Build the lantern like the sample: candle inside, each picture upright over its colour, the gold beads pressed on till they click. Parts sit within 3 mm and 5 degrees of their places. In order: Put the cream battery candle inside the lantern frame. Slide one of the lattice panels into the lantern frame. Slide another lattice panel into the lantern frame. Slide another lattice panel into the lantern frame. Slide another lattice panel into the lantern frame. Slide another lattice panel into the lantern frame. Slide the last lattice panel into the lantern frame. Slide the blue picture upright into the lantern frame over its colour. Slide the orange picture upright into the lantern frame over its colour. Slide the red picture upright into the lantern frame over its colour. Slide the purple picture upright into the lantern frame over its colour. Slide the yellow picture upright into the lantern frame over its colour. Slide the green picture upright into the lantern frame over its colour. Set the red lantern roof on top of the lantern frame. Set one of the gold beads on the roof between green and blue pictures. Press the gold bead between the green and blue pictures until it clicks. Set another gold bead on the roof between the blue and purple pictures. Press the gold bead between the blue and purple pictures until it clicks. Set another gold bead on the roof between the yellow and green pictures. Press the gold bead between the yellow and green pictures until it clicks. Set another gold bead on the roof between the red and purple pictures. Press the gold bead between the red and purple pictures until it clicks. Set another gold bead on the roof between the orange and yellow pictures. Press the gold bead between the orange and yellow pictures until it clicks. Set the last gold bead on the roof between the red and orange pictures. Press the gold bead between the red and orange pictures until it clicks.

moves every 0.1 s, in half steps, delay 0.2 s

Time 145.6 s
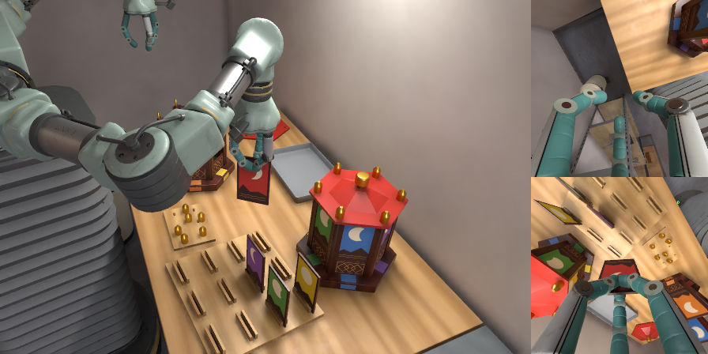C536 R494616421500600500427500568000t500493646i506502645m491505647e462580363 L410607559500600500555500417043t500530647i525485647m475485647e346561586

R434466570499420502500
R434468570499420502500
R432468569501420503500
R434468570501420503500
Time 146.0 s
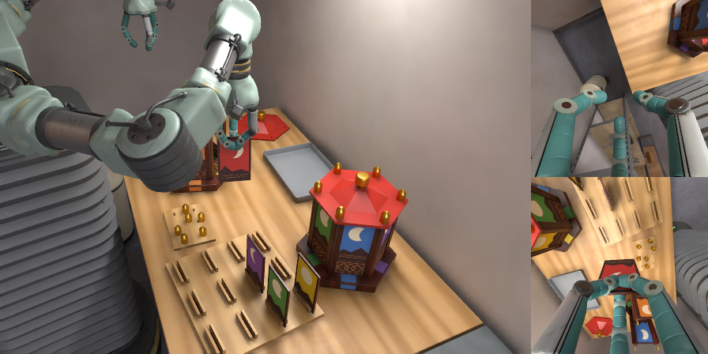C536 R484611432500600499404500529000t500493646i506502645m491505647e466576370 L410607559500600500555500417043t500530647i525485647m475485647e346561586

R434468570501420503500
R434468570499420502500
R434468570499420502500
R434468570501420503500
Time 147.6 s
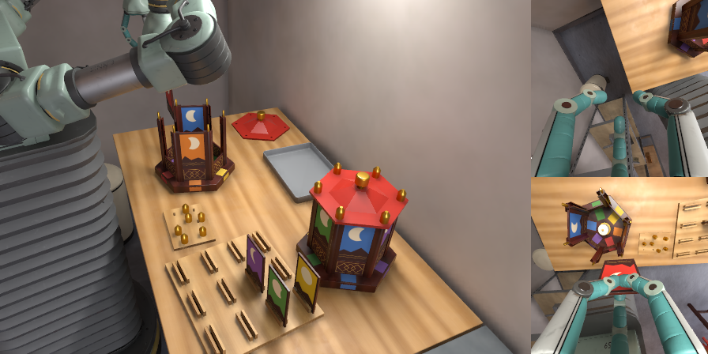C536 R442598479498600497498497400000t500493646i506502645m491505647e471558418 L410608560500600500555500417043t500530647i525485647m475485647e346561586

R488532510
R495528502
R498520499
R499510497
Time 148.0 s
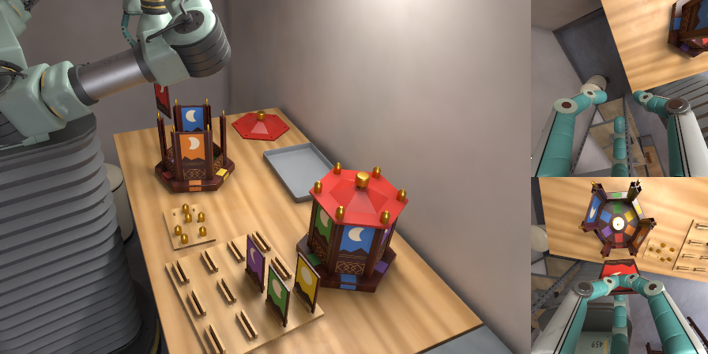C536 R439602482497600497511498401000t500493646i506502645m491505647e471561423 L410608560500600500555500417043t500530647i525485647m475485647e346561586

hold
hold
hold
hold
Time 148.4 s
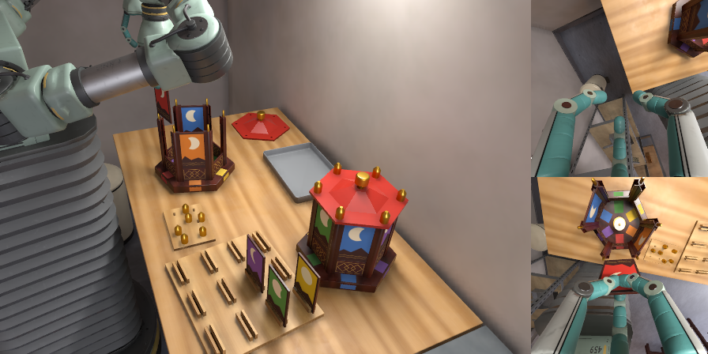C536 R439604482497600498511498401000t500493646i506502645m491505647e472562423 L410608560500600500555500417043t500530647i525485647m475485647e346561586

hold
R499500496
R500500494
hold
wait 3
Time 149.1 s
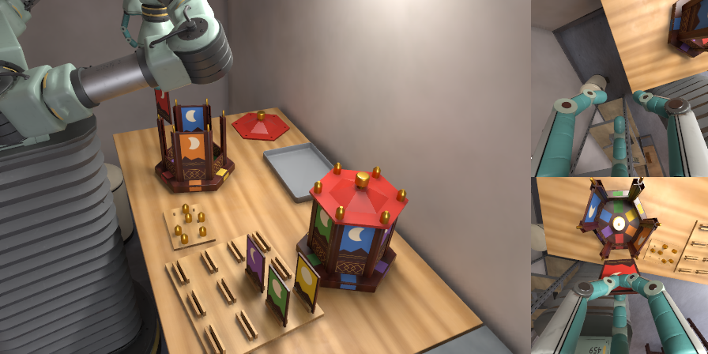C536 R439605481497600498511498401000t500493646i506502645m491505647e472562422 L410608560500600500555500417043t500530647i525485647m475485647e346561586

R499506497499502497500
R501514498499506497500
R501522498
R501524498
R499524497
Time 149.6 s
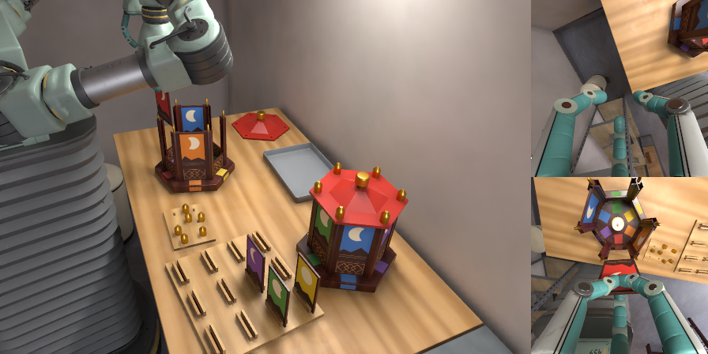C536 R439607481498600497508497400000t500493646i506502645m491505647e472563422 L410608560500600500555500417043t500530647i525485647m475485647e346561586

R499522497
R499516497
hold
hold
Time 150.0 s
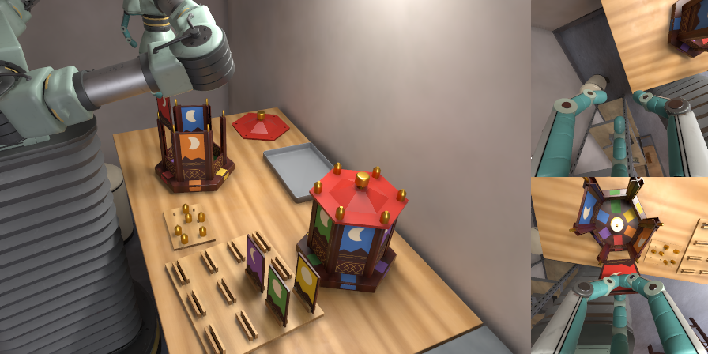C536 R439611481498600497508497400000t500493646i506502645m491505647e473566423 L410608560500600500555500417043t500530647i525485647m475485647e346561586

hold
hold
R498510499e504520506
R498524499e506530506
R496548499e509544505
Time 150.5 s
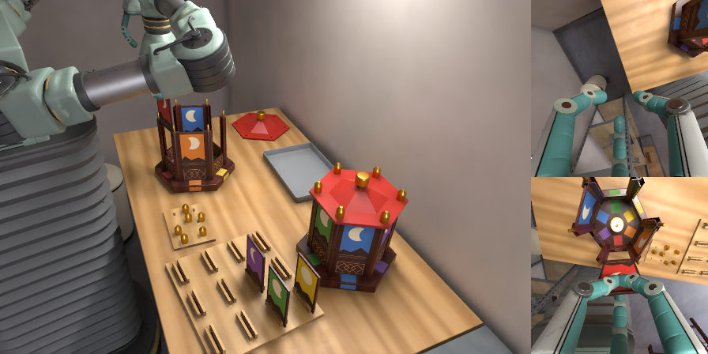C536 R440611481498600497508497400000t500493646i506502645m491506647e473566423 L410608560500600500555500417043t500530647i525485647m475485647e346561586

R499568497
R499584497
R499588497
R497584497
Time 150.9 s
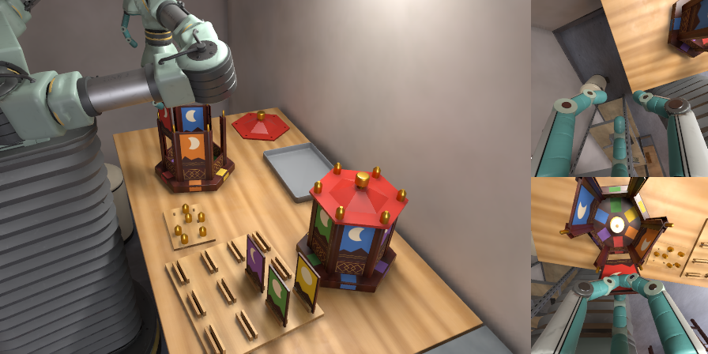C536 R440623482498600497508497400000t500493646i506502645m491505647e474574423 L410608560500600500555500417043t500530647i525485647m475485647e346561586

R497574497
R497556497
R497540497t500515491i481490487m521487485
R497522497t500505497i493497496m508495496
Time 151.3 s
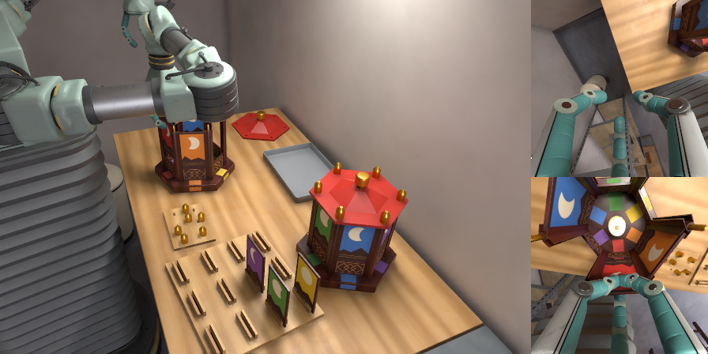C536 R440634482498600497508497400000t500493646i506502645m492505647e475583423 L410608560500600500555500417043t500530647i525485647m475485647e346561586

Rt500499500i501500500m499500500
Rt500498500i502501500m498501500
Rt500497500i503502500m498502500
Rt500497499i503503499m497502499
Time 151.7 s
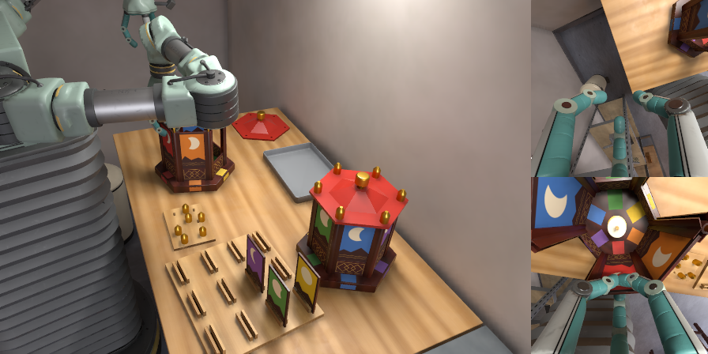C536 R439637482498600497508497400004t500491647i508502646m490506648e476585423 L410608559500600500555500417043t500530647i525485647m475485647e346561586

Rt500493499i506506500m495503499
Rt500493500i506507501m497502500
Ri506507501m498501500
Rt500499501i502503501
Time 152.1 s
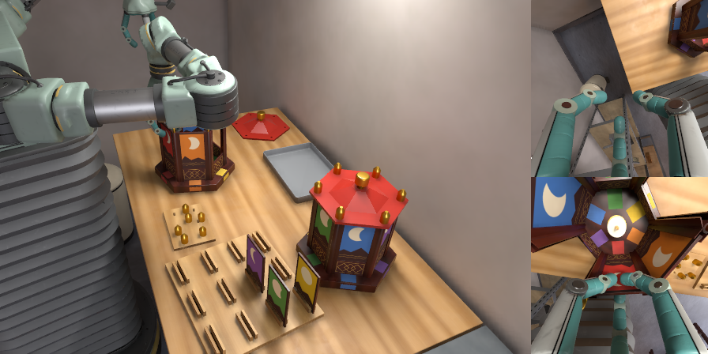C536 R439637481498600497508497400017t500483646i514507646m486509647e476585423 L410608560500600500555500417043t500530647i525485647m475485647e346561586

Ri500500501
Rt500501500
Ri499499500
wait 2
R499484497
R499468497
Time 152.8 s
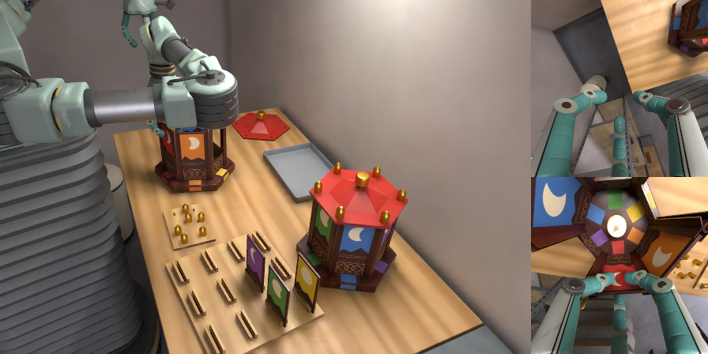C536 R439637481498600497508497400018t500483647i515508647m486509647e476585423 L410608560500600500555500417043t500530647i525485647m475485647e346561586

R499440497
R501420496
R512418479
R527432455500502500500
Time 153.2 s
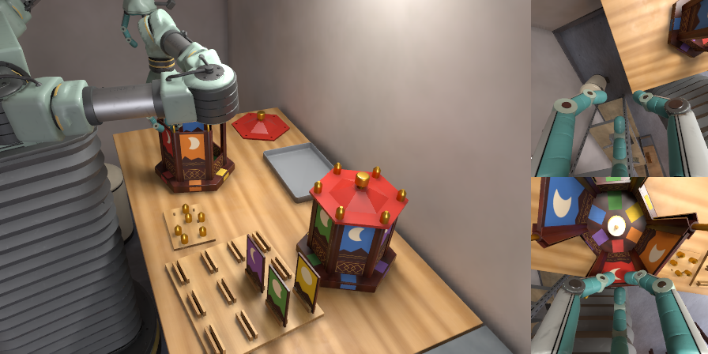C536 R440628481498600497508497400018t500483646i514508647m486509647e475580423 L410608560500600500555500417043t500530647i525485647m475485647e346561586

R551456418
R570478389500504500500
R586496368
R592506359503504499500
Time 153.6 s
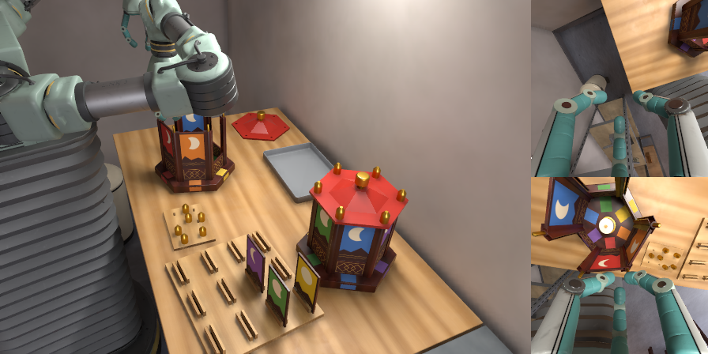C536 R448621469498600497507497400018t500483647i514508647m486509647e475574409 L410608560500600500555500417043t500530647i525485647m475485647e346561586

R593512355
R592516357501504498500
R591518356501504498500
R592518357
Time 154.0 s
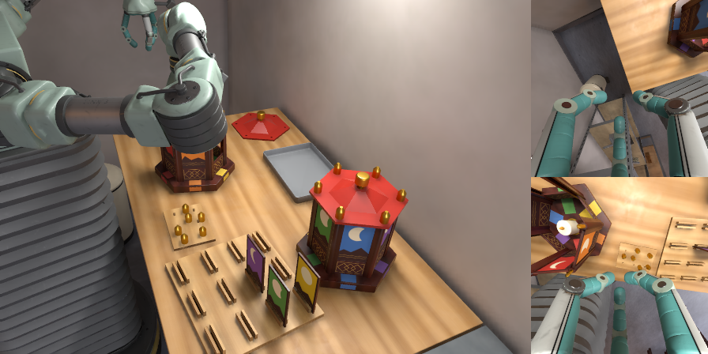C536 R464623445498600499505499400018t500483647i514508647m486509647e470575380 L410607559500600500555500417043t500530647i525485647m475485647e346561586

R592518357501504498500
R592518357
R592518357501504498500
R592518359
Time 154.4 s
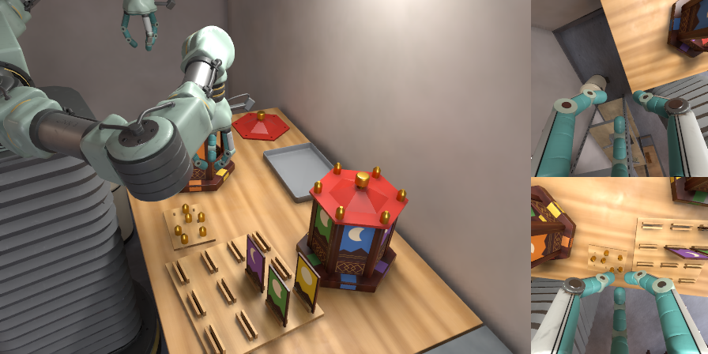C536 R478626425499600500503500400018t500483647i514508647m486509647e459580359 L410607559500600500555500417043t500530647i525485647m475485647e346561586

R590518363499504497500
R584520369499504497500
R567526392
R548532420
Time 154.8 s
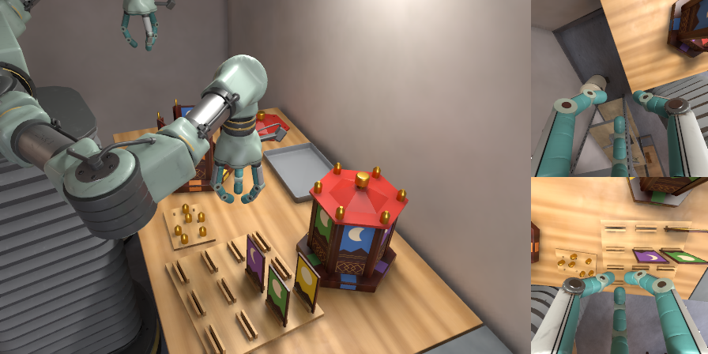C536 R494630400499600500500500400018t500483646i514508647m486509647e450584348 L410607559500600500555500417043t500530647i525485647m475485647e346561586

R528536453
R512534479
R502526494
hold
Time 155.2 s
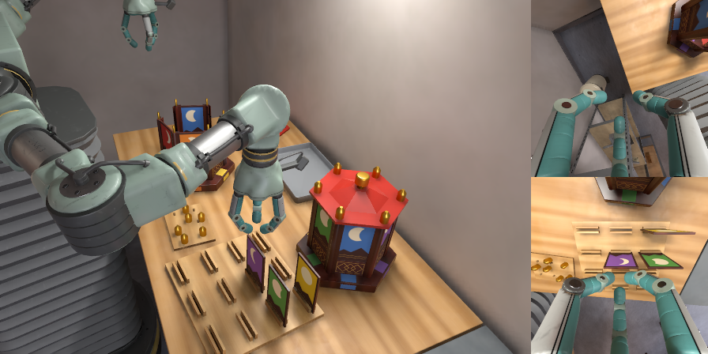C536 R500636392499600500500500400018t500483647i514508647m486509647e448586345 L410607559500600500555500417043t500530647i525485647m475485647e346561586

R497506501
hold
hold
hold
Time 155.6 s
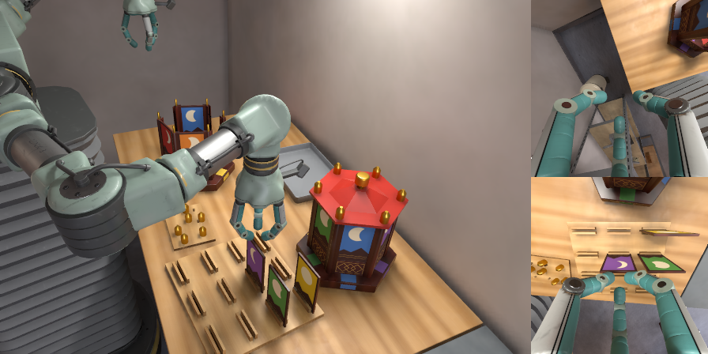C536 R500638392500600500500500400018t500483647i514508647m486509647e448586345 L410607559500600500555500417043t500530647i525485647m475485647e346561586

hold
hold
hold
R494494504
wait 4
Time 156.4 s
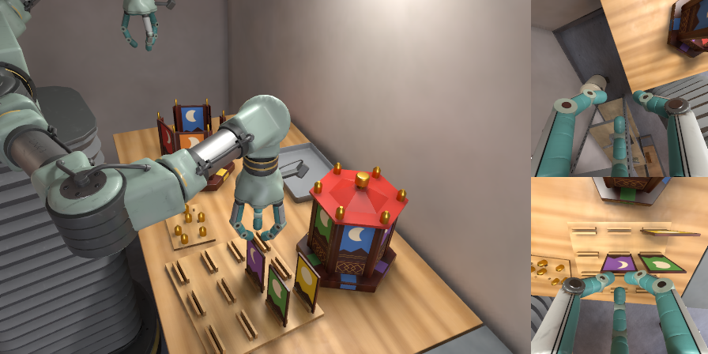C536 R499638392500600500500500400018t500483647i514508647m486509647e448586345 L410607559500600500555500417043t500530647i525485647m475485647e346561586

R497504501
R497514503
R497530503
R496544505
R497550503503502499500
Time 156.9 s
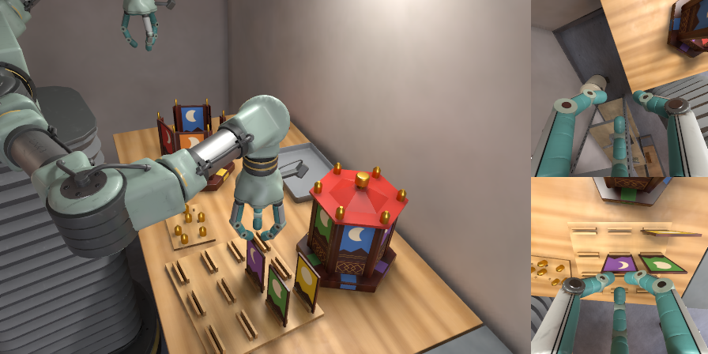C536 R499640393500600500500500400018t500483647i514508647m486509647e448587345 L410607559500600500555500417043t500530647i525485647m475485647e346561586

R497548503t500504500i497498500m504497500
R496538501t500505500i496498500
R496528501i496498500m505497500
Rt500505500i496498500m505497500
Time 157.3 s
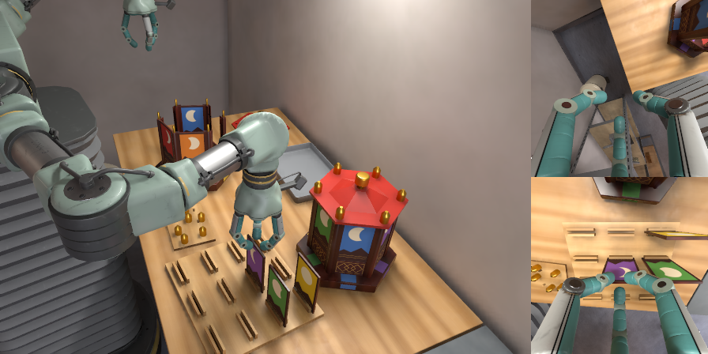C536 R499648393500600501499501400013t500486647i513507647m488507647e447588345 L410607559500600500555500417043t500530647i525485647m475485647e346561586

R497506501t500505500i496497500m505497500
Rt500499500i495497500m501500499
Rt500498500i495497500
R498498499i494498499
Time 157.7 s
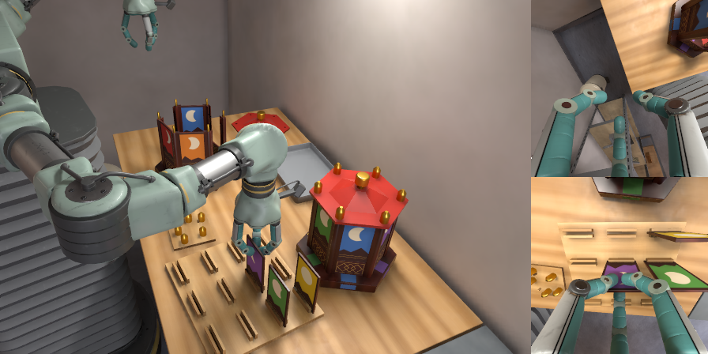C536 R499651393500600501499501400006t500490647i509505647m490506648e447589345 L410607559500600500555500417043t500530647i525485647m475485647e346561586

Rt500509496i490495493m513493493
Rt500518491i482491486m523487486
R496494501t500523487i475487479m530483479
R496482501i476488480m528484479
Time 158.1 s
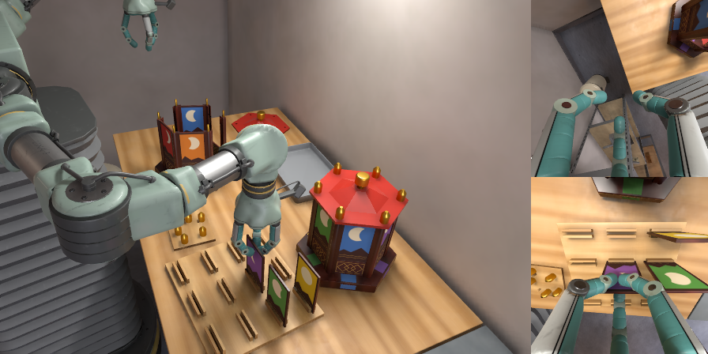C536 R499651393500600501499501400002t500490646i506502646m490505647e447589345 L410607559500600500555500417043t500530647i525485647m475485647e346561586

R497466501t500519488
R495440507
R487420519498504499500i477488481
R468408552500512500500
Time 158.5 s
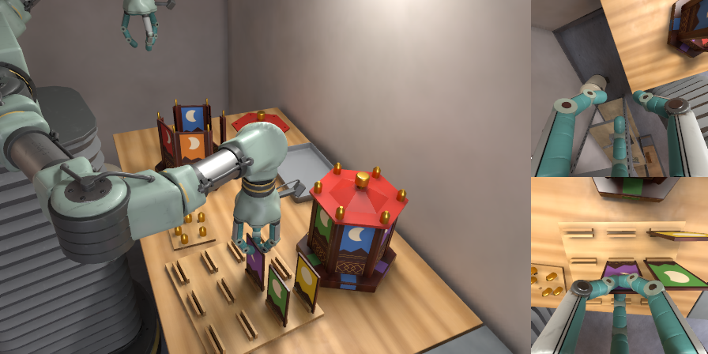C536 R499648393500600501499501400000t500493645i506502645m491505647e447588344 L410607559500600500555500417043t500530647i525485647m475485647e346561586

R448406585499522502500
R431410613499528502500e542464547
R422414627499532502500
R418418632499534502500
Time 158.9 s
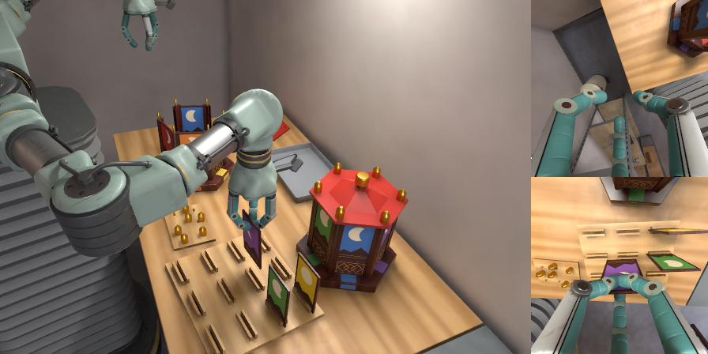C536 R493633404500600501489501401000t500493645i506501645m492506647e451585348 L410607559500600500555500417043t500530647i525485647m475485647e346561586

R417420634499534502500
R417420634499534502500
R415418635499534502500
R415418635499534502500
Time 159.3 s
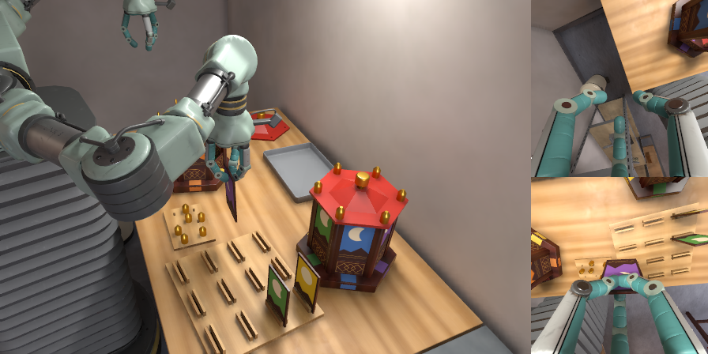C536 R480620426499600500471500404000t500493645i506501645m492505647e460577361 L410608559500600500555500417043t500530647i525485647m475485647e346561586

R415420635501536503500
R417422636501536503500
R416428638501536503500
R413442641499536502500
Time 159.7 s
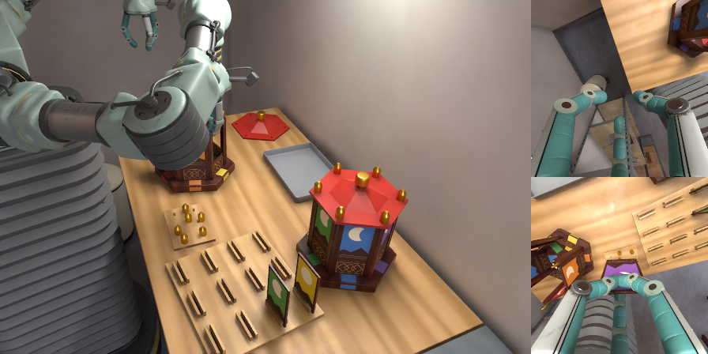C536 R467607448499600500453499412000t500493645i506501645m492505647e469569381 L410608559500600500555500417043t500530647i525485647m475485647e346561586

R411458644499536502500
R408474647499538502500
R410482648501538503500
R412488643501538503500
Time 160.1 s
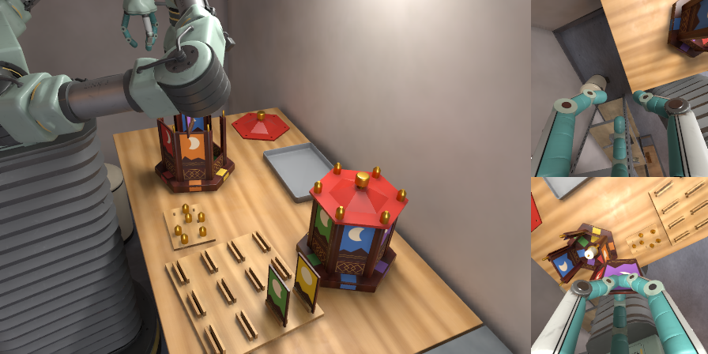C536 R453599472498600500436498423000t500493645i506501645m492505647e473563408 L410608559500600500555500417043t500530647i525485647m475485647e346561586

R418494632501534503500e477506658
R433506603499528502500e478516626
R452520574500520500500
R473528539502512501500
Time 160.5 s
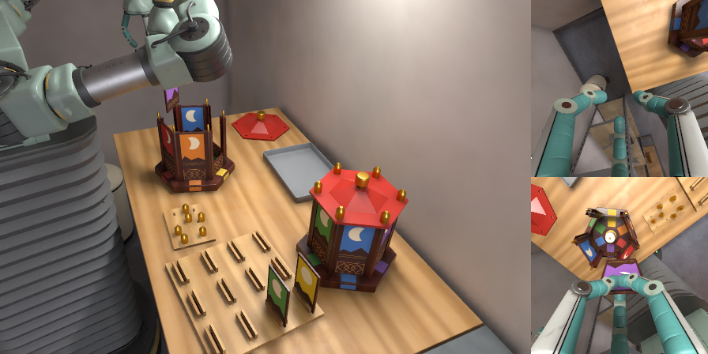C536 R441598492497600500424497436000t500493645i506501645m492505647e470563434 L410608560500600500555500417043t500530647i525485647m475485647e346561586

R488530517502506501500
R497524501
R499516497
hold
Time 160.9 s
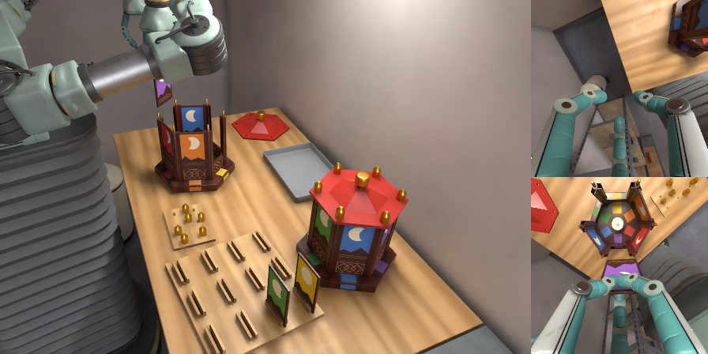C536 R436603500496600500419497441000t500493645i506501645m492505647e469567441 L410608560500600500555500417043t500530647i525485647m475485647e346561586

hold
hold
hold
hold
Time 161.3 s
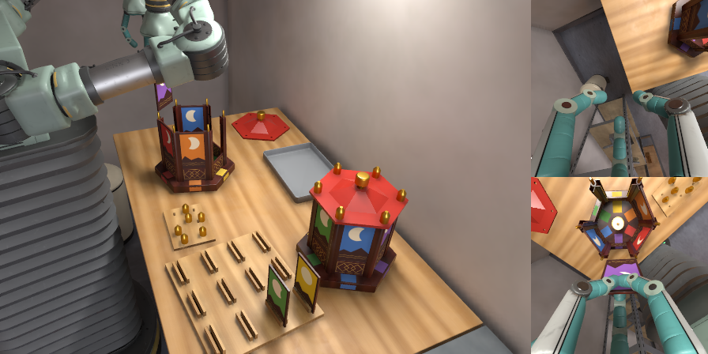C536 R436604500496600500419497441000t500493645i506501645m492505647e469568441 L410608560500600500555500417043t500530647i525485647m475485647e346561586

hold
R499498496
R500498494
R501498492
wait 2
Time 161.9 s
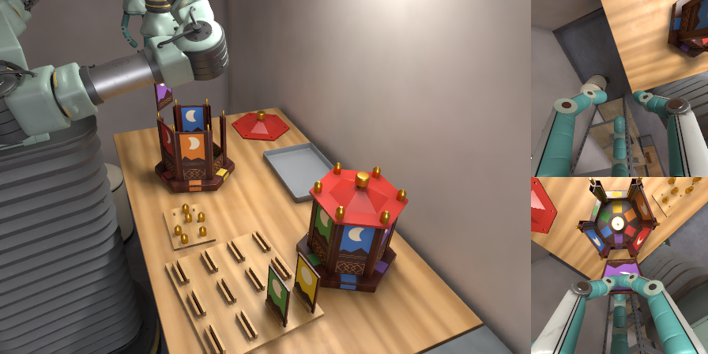C536 R437604499496600500419497441000t500493645i506501645m492505647e469568440 L410608560500600500555500417043t500530647i525485647m475485647e346561586

hold
hold
R500500500
R501502503503502499500
R503508503504504499500
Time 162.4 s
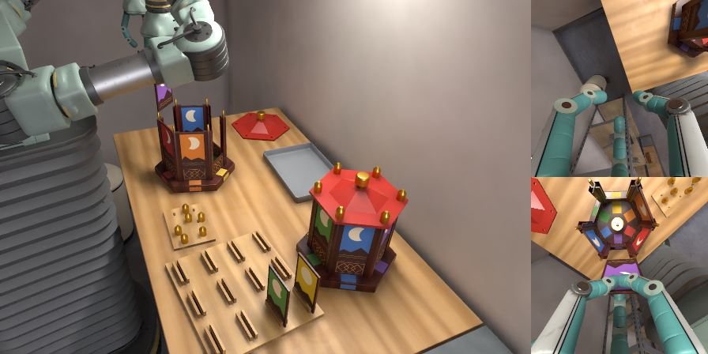C536 R437604499496600500419497441000t500493645i506501645m492505647e469568440 L410608560500600500555500417043t500530647i525485647m475485647e346561586

R501514503
R502522501503502499500
R499528497
R498534495
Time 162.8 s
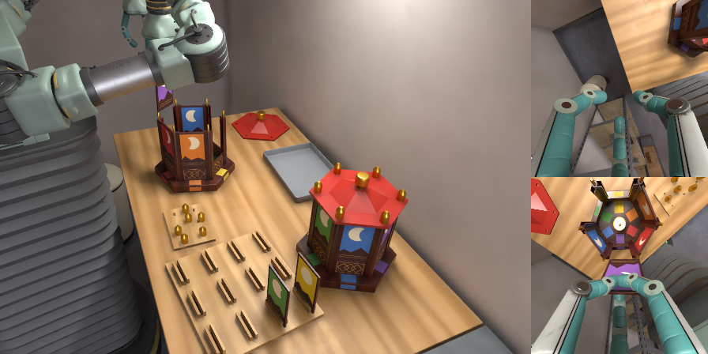C536 R437606500497600502418499443000t500493645i506501645m492505647e470570440 L410608560500600500555500417043t500530647i525485647m475485647e346561586

R500528494
R498520493
R498512493
hold
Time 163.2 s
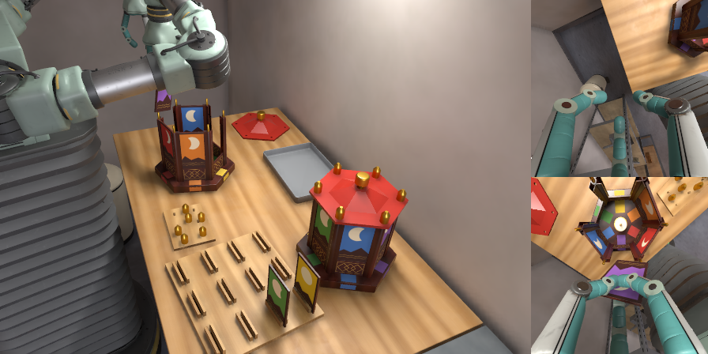C536 R437610500497600502418499443000t500492645i506501645m491504647e470573440 L410608560500600500555500417043t500530647i525485647m475485647e346561586

hold
hold
R498494495
R498488495i477489482
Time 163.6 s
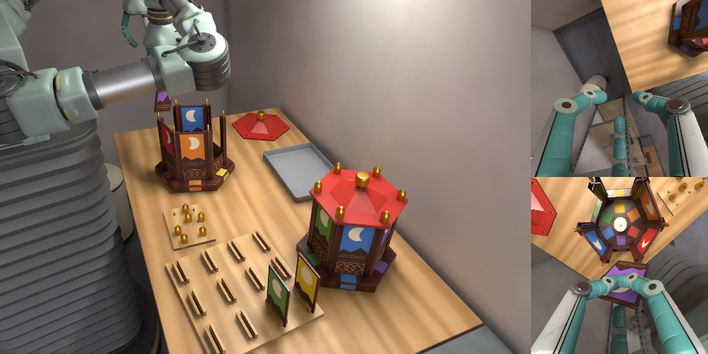C536 R437611500497600503418499443000t500492645i505501645m491504647e470574440 L410608560500600500555500417043t500530647i525485647m475485647e346561586

R498482495
R499480497
R499482497
R499488497
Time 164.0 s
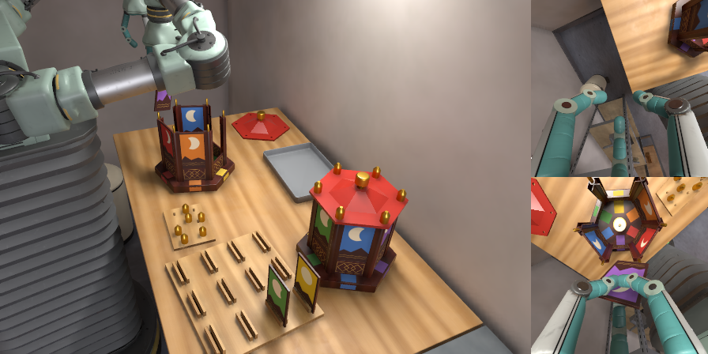C536 R437608500497600502418499443000t500493645i506501645m491504647e470572440 L410608560500600500555500417043t500530647i525485647m475485647e346561586

R499492497
hold
hold
hold
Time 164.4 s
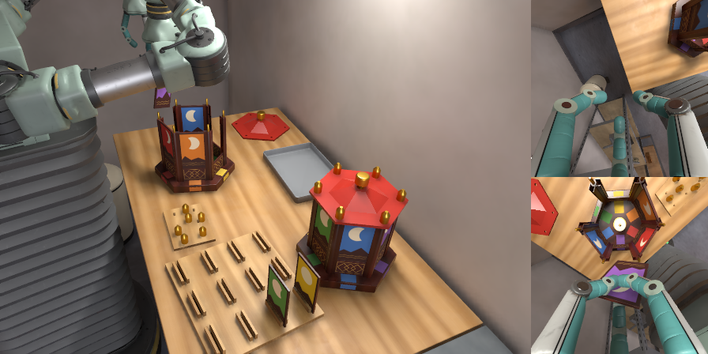C536 R437607500497600502418499443000t500493645i506501645m491504647e470571440 L410608560500600500555500417043t500530647i525485647m475485647e346561586

R499486497
R499476497503500499500
R498474495507500498500
R496482492515500495500
R497492490524500492500
